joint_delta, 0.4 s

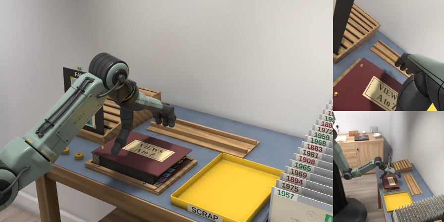R joints -30 10 115 9 -89 -12, 502 308 79, 0 0 -100, 70 71 0, 115, tips 19 -41 129, 27 152 129, 5 153 129, -17 152 125. Torso joints 625. Base. Camera 394 -822 666, 14 90 -41, 99 -17 -2

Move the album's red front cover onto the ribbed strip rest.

R500496494500510499500t500503501i500498503m500497503r501500503 B500500500
